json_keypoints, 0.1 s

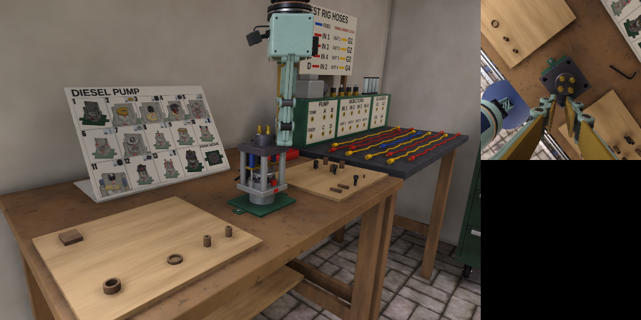R 573 -96 161, 0 0 -100, 73 -69 0, 20. Camera 141 435 283, 71 -65 -26, -68 -74 1
{"arm": {"points": [573.1, -96.0, 281.4, 558.6, -82.6, 161.3, 587.8, -110.0, 161.4]}}

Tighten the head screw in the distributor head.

{"arm": {"points": [565.8, -110.9, 280.4, 550.8, -97.2, 160.6, 578.7, -123.6, 160.2]}}
